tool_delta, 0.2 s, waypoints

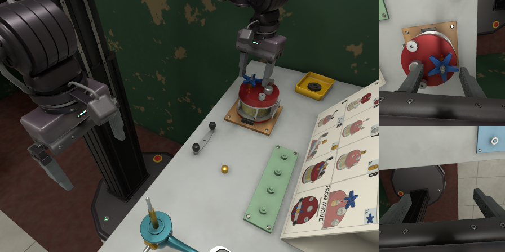R -172 311 251, 0 100 0, -51 0 -86, 110. L 169 363 565, 0 100 0, -73 0 68, 63. Base. Camera 489, -2 70 72, 100 3 0

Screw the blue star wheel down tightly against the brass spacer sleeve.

R500500500 L501503500500499445500
